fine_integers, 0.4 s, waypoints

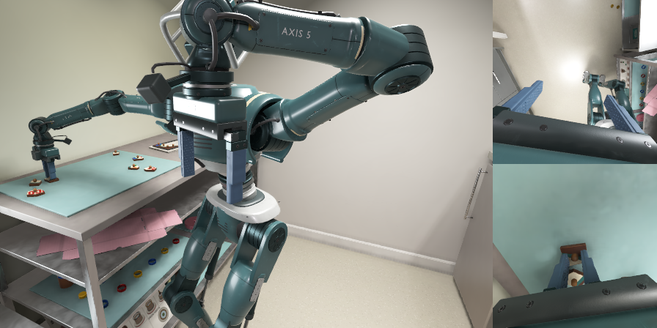R 424 -650 893, 0 0 -100, -33 94 0, 22. L 318 375 1180, 0 0 -100, 0 -100 0, 110. Base. Camera 528 696 1335, -62 -71 -32, -76 65 3
42379,-65015,89325,-5314,30928,-9,2211,31819,37499,117962,-31414,-30,-23,11000,0,0,0

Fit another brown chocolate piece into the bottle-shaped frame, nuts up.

42402,-64999,89231,-5305,30923,-9,912,31809,37508,117959,-31411,-27,-23,11000,-21,-10,0
